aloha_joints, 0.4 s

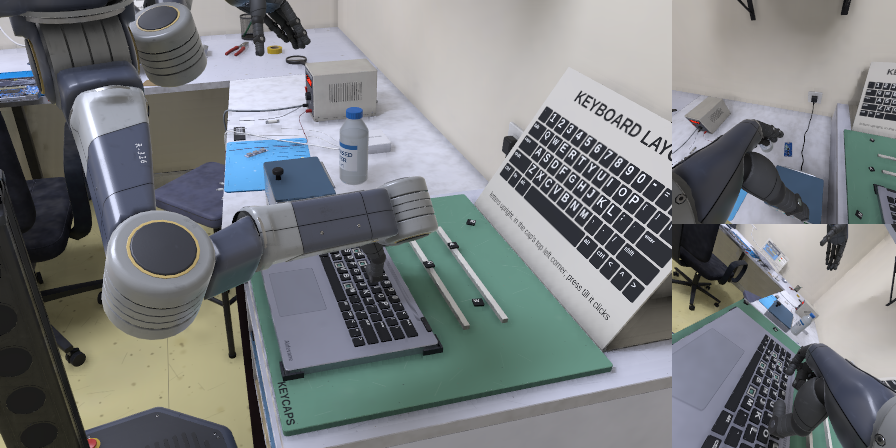R joints 84 64 -98 87 114 -67 -86, 418 -279 60, 11 20 -97, 21 95 22, 24, tips 16 18 107, 17 72 108, 7 43 74, -10 40 66, -21 39 59. L joints -62 84 70 127 -55 -95 -20, 452 136 283, 16 -48 -86, -91 -41 6, 96, tips 15 12 123, 21 -106 124, 4 -106 125, -13 -107 122, -28 -104 102. Torso joints 661. Base. Camera 46 -962 607, 36 77 -53, 90 -43 0
[-1.084, 1.465, 1.227, 2.209, -0.953, -1.654, -0.349, 1.00, 0.015, 0.012, 0.123, 0.021, -0.106, 0.124, 0.004, -0.106, 0.125, -0.013, -0.107, 0.122, -0.028, -0.104, 0.102, 1.469, 1.124, -1.708, 1.525, 1.987, -1.164, -1.498, 0.25, 0.016, 0.018, 0.107, 0.017, 0.072, 0.108, 0.007, 0.043, 0.074, -0.010, 0.040, 0.066, -0.021, 0.039, 0.059, 0.661, 0.000, 0.000, 0.000]

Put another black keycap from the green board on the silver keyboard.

[-1.085, 1.463, 1.230, 2.208, -0.950, -1.652, -0.348, 1.00, 0.015, 0.012, 0.123, 0.021, -0.106, 0.124, 0.004, -0.106, 0.125, -0.013, -0.107, 0.122, -0.028, -0.104, 0.102, 1.431, 1.180, -1.677, 1.532, 1.839, -1.032, -1.481, 0.16, 0.017, 0.023, 0.106, 0.018, 0.065, 0.107, 0.007, 0.043, 0.074, -0.010, 0.040, 0.065, -0.021, 0.040, 0.059, 0.662, 0.000, 0.000, 0.000]
